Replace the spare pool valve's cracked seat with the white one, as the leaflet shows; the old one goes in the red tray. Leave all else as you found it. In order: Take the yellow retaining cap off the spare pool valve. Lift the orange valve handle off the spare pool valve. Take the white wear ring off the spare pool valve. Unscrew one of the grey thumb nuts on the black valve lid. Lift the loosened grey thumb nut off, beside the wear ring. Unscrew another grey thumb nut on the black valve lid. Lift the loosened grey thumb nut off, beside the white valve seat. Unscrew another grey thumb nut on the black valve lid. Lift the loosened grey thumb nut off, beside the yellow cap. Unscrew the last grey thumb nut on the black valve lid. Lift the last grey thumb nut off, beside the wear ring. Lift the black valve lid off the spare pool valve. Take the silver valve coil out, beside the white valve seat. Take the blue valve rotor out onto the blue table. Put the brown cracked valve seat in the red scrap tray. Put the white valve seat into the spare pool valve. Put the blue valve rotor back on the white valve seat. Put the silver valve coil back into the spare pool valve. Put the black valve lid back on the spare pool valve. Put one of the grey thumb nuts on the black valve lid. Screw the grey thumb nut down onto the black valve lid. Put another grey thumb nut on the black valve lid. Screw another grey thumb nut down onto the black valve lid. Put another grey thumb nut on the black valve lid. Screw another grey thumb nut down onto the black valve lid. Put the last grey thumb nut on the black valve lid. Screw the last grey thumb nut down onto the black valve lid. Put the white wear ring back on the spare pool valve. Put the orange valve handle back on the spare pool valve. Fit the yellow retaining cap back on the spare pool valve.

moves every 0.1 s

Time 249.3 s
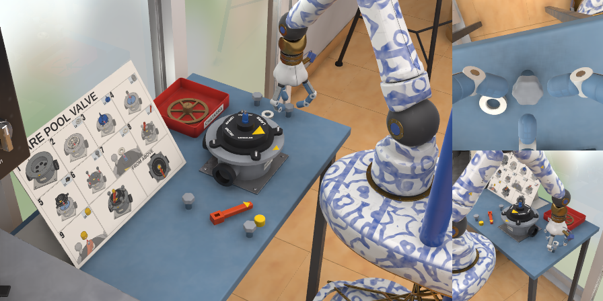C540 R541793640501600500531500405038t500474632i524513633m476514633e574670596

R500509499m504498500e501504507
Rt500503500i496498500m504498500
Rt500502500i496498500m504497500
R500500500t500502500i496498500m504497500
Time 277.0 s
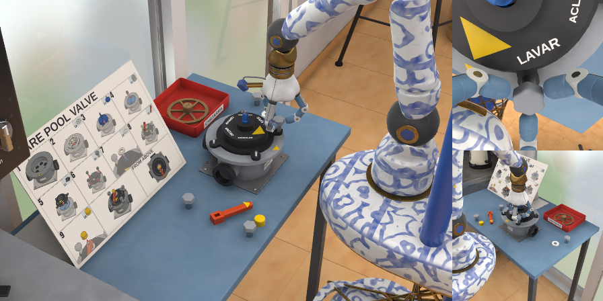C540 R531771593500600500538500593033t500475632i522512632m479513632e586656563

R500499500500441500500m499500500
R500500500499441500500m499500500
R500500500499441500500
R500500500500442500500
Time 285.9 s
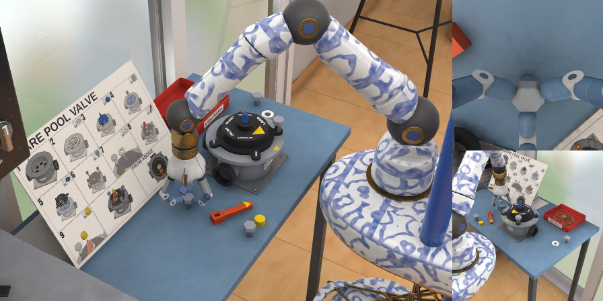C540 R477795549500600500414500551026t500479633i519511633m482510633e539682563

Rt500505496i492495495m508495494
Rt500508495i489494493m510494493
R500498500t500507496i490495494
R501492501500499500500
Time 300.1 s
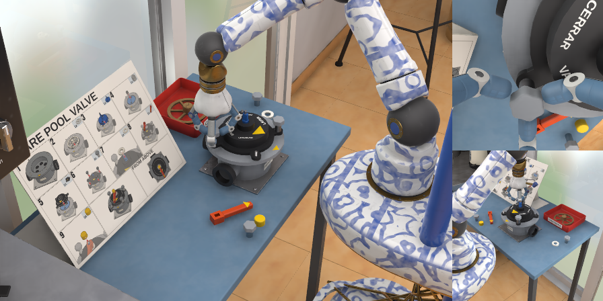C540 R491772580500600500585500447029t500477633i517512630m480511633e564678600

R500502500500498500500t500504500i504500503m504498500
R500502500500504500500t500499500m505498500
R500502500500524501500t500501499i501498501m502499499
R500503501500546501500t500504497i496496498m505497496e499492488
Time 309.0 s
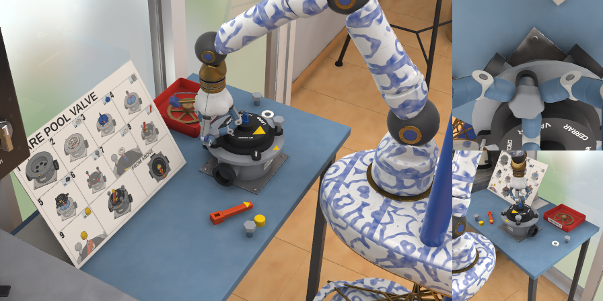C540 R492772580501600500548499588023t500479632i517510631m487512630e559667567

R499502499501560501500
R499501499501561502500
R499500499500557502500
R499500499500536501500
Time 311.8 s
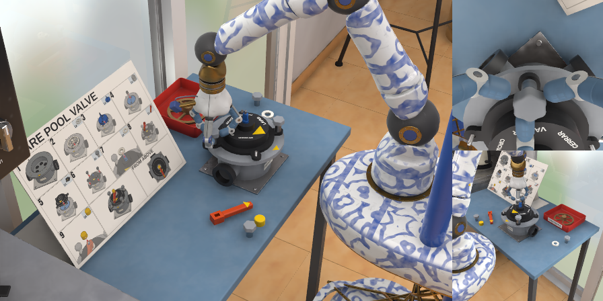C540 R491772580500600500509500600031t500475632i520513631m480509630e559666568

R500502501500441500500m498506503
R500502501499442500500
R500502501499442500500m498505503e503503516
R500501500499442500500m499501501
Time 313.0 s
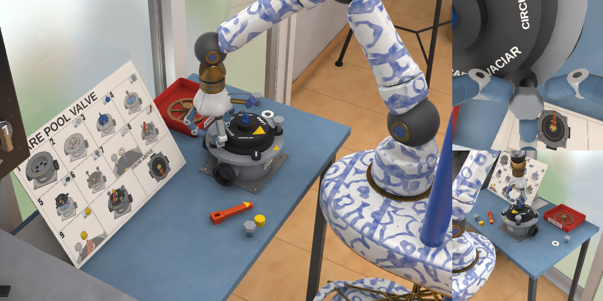C540 R491772580501600500446501416034t500476631i522513632m478513633e562670585

R500503501499442500500
R500502500499442500500
R500501499499442500500t500501499
R500500499499442500500t500503499m501499500
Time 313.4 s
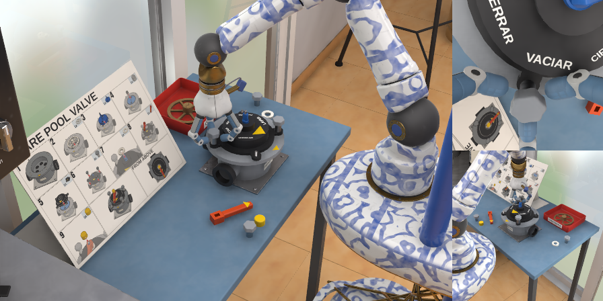C540 R491772580500600500531500405036t500473634i520514632m478513633e563674593

R501501501500457500500t500507499i498496501m505497500e502509516
R501502502500479500500
Rt500504500i504498503m505497500
Rt500498499i506499502m505497499
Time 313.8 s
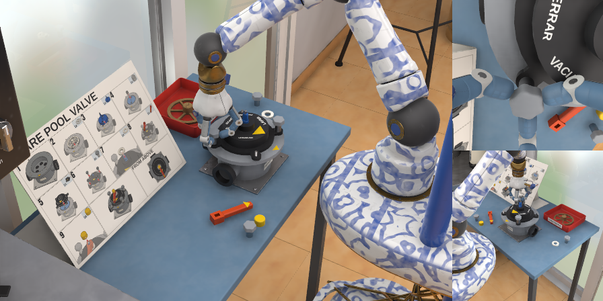C540 R491772580501600500566500425026t500478633i516514631m483510633e563676597

R500503502500505501500t500498499m505497500
R500503502500513501500t500502498i502496501m502499498
R501503502500519501500t500506497i497494499m506496495
R501503502500521501500t500509496i492493496m510494492
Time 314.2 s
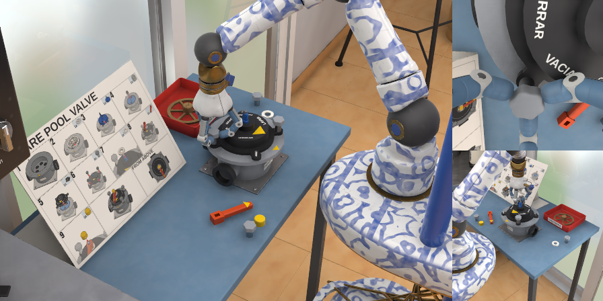C540 R491772580500600500553500415024t500478632i517511630m485510633e563675595

R500502501500521500500i492494496m510493492
R500502501500521500500m510493493
R500502501500521501500
R501501502500521501500
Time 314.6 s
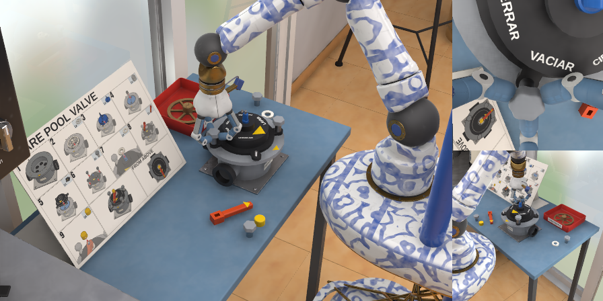C540 R491772580500600500526500403023t500479631i517511630m485510632e563673593

R501501502500521500500i492495496m509493494
R501501501500521500500
R501501501500521500500
R501501501500521500500
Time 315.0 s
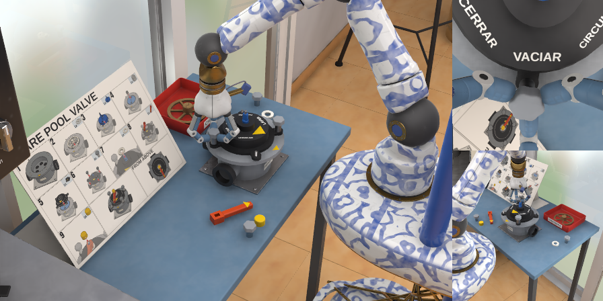C540 R491772580500600500497500400023t500479631i516511630m485510632e563672590

R501501501500531500500
R501501501500547500500
R501501501500557500500
R501501501501560500500
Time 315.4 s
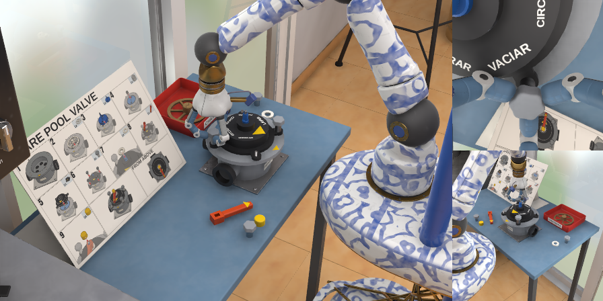C540 R491772580500600500440500420023t500480631i517512630m485510632e562670585

R502502500500561500500
R502503499500562501500t500505498i489494494
R501503499500562502500
R501503499500561502500
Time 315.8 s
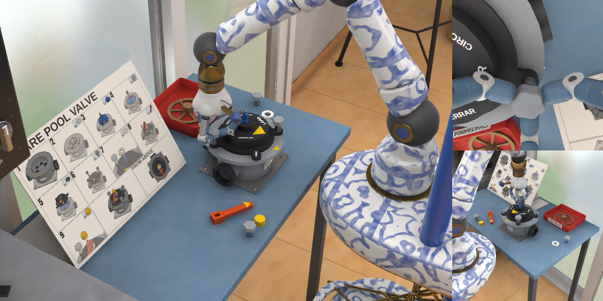C540 R491772580501600501400501497023t500480630i517512631m486510633e561668578

R501503499500561502500e499497491
R501502499500561502500
R501501499500561501500
R500501499500561501500
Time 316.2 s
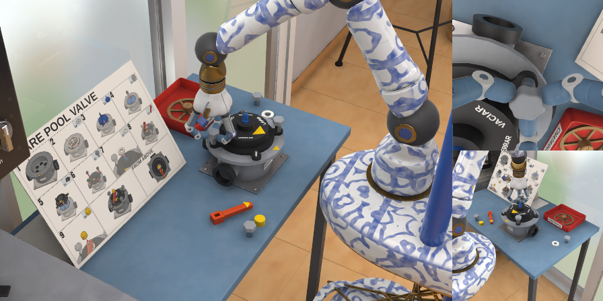C540 R491772580501600500435500576023t500480631i516512630m485510632e560667573

R500501499500560501500
R500502498500561501500
R499502498500561501500i490496494m506491495
R499503498500561501500t500507497m504489497
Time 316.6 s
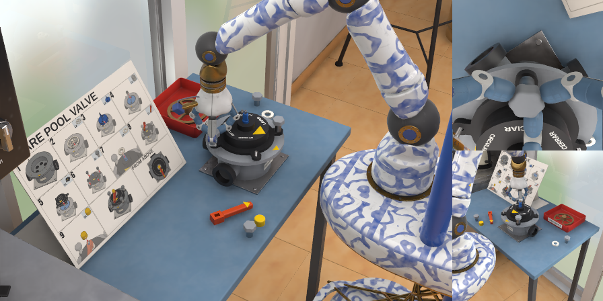C540 R492772580501600500517500599023t500479632i517511631m489513630e559666568

R498503499500562501500
R498503499500561501500
R498503499500561502500
R498502499501561502500
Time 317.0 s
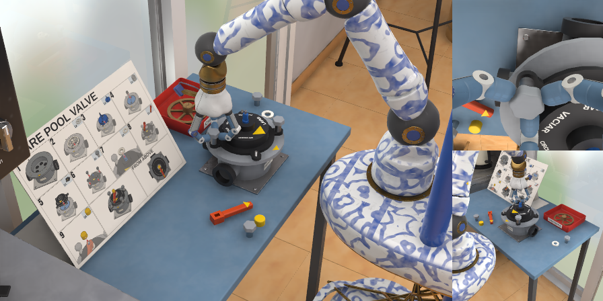C540 R492773580501600500587500548023t500479631i515512630m485510632e558666563

R498501500501546501500
R498501500500522500500
hold
hold
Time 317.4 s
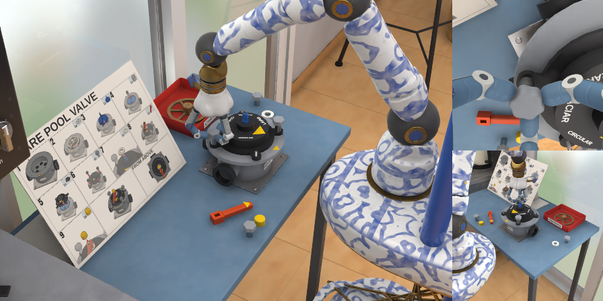C540 R492773580501600500600499510023t500479632i515512630m485510632e557667560

R500500500500500500500
Ri491494493m506491496
hold
hold
R500500500500500500500
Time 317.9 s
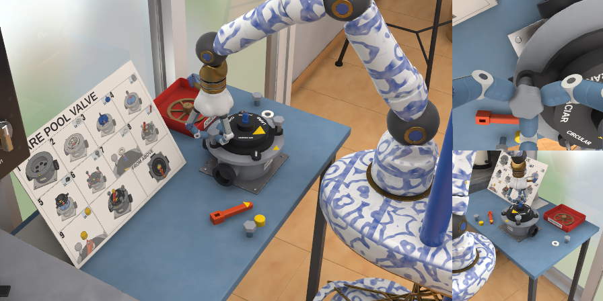C540 R492772580501600500599499511023t500479632i515512630m485510632e558666560

hold
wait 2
R498501500i492495494m506493497
R498501500501502501500t500503499i496498498m503497499
R498501500501501501500t500499500i500499500m500499500
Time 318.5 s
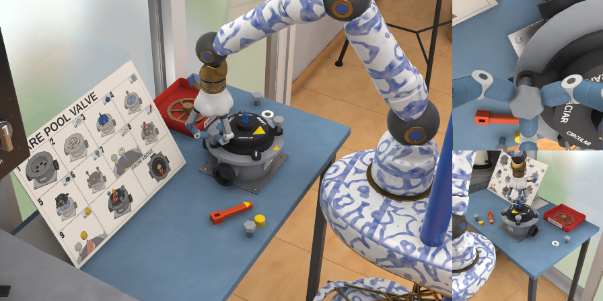C540 R492772580500600500599500511023t500479632i515512630m485510632e558666560

R498501500500496500500i501500500m499500500
R498501500500476500500t500498500i501500500m499500500
R498501500500454500500t500497500i502501500m498500500
R499500501500444500500t500497500i503501500m498501500
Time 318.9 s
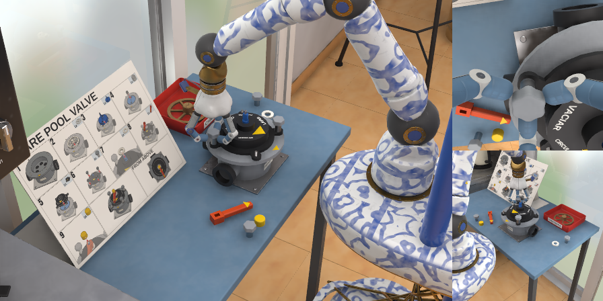C540 R491773580500600500589500546028t500476632i517514631m482510632e558666562

R499500501500443500500i502500499
R500500500500441500500m499501499
R501501501500441500500i499500500
R501502502499441500500
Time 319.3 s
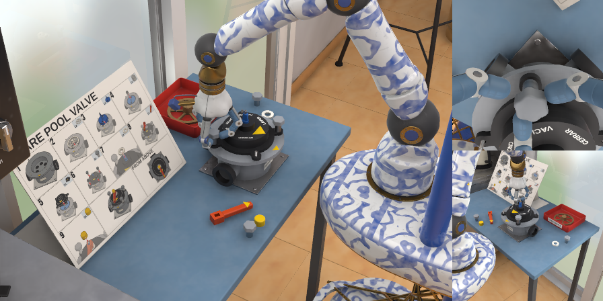C540 R491772579500600501522499598031t500475632i519514630m480506630e559666566

R500502503499441500500i499499500m501508502
R500502502499442500500m501508503
R499502501499442500500m500507504
R499502501500441500500m501506503e502503516
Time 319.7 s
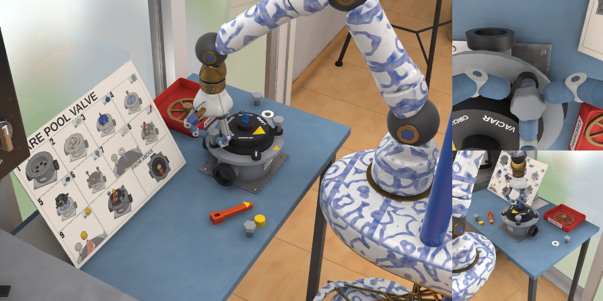C540 R491773580500600500438500579031t500474632i518513631m481513632e560667571

R500501500500441500500i501500501m498501501
R501500500499441499500i502500501
R500500500499442499500i503499502m497498500
R501502502500442500500t500499501
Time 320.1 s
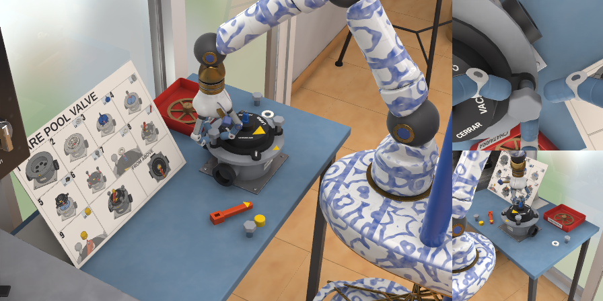C540 R491772579501600500400501501032t500476631i520513632m479514633e561668577

R501503503500442500500
R501504502499441500500t500497504
R500504501499442500500
R500504501499441500500t500495505
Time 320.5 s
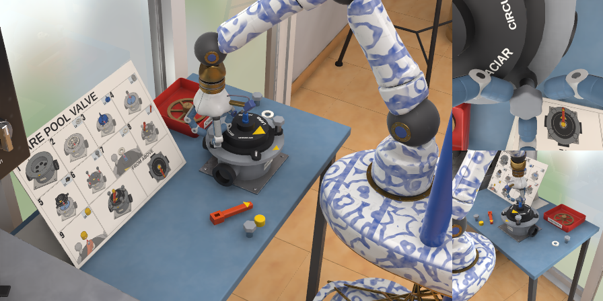C540 R491772580500600501435501424032t500477630i521512633m478513633e562669583

R500504501499441500500
R501503501499441500500t500496503e503508520
R501501500499445500500t500504500i498498500m503498499
R500500500499466500500t500507498i496497500m505497499
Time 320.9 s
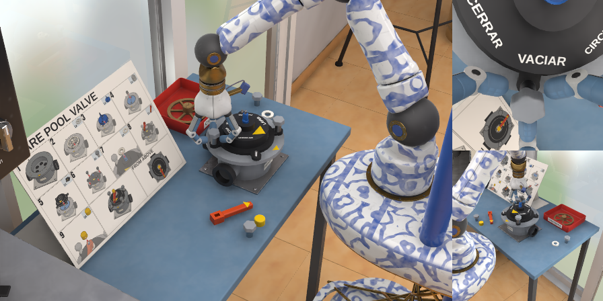C540 R491773580500600500516500401034t500473635i521512633m478512633e563672591

R500500500500487500500t500507498i496497500m505497500
Rt500505499i497496500m504498500
R500501501500502500500t500499499i502499500m504498500
R500501501500509500500t500501498i499496498m502499498
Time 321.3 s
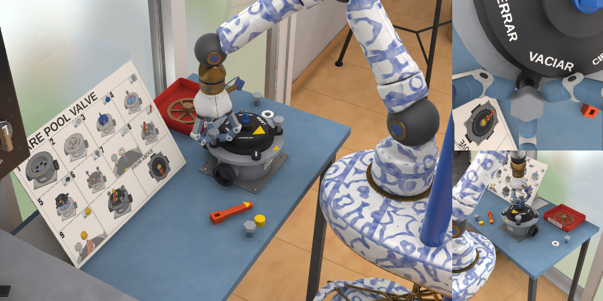C540 R491772580500600500526500404026t500478634i517512633m483510633e563673591

R501501501500516501500t500504497i494494496m506496496
R501501501500519501500t500508495i489493493m509494493
R500500501500520500500m509493494
R500500501500521500500t500507496m509493494
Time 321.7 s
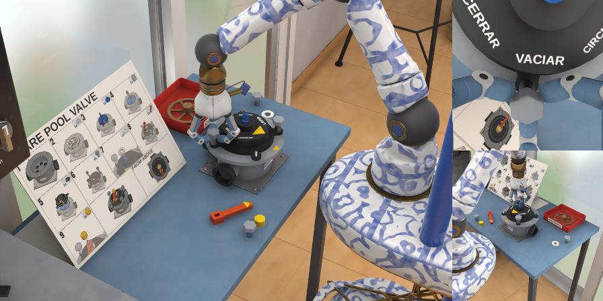C540 R491773580500600500502500400023t500479632i516511632m484510632e562672589

R500499501500521500500
R500499501500521500500
R500499501501521500500
R501499501501520500500
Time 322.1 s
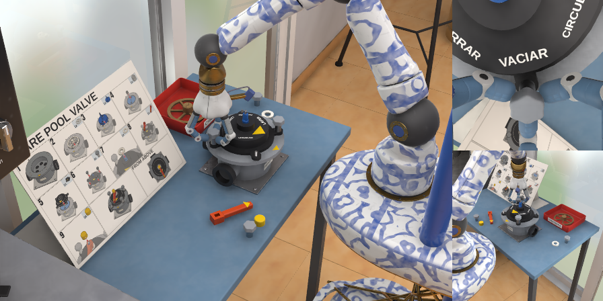C540 R491773580500600500471500404023t500479632i516511632m484510632e562671587

R501499501500520500500
R501499500500520500500
R502500500500524500500t500506497i488495494
R503501499499538501500i486496492m506494495
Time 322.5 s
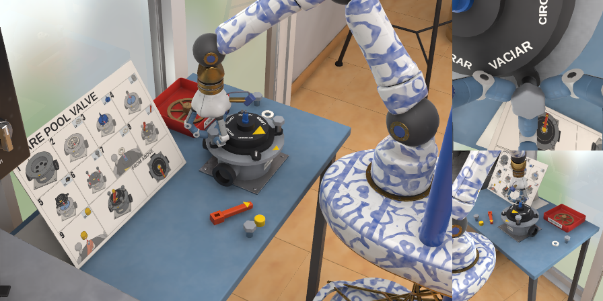C540 R490772580501600501445501417023t500480632i519510633m486508631e561670584

R503502499499553501500
R503503498499560501500i485494490
R502503498499562502500
R501503497499562503500t500503501m508496495
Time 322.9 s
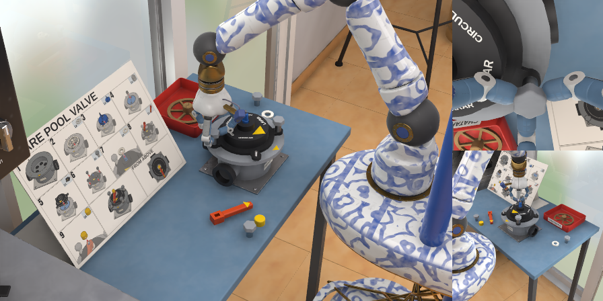C540 R491772581502600501401502484022t500482629i518513634m485508632e560668578

R500503497500561502500
R499503498500561502500
R499502498500560502500e500497491
R499501498500560502500t500504499i488492491m510499495
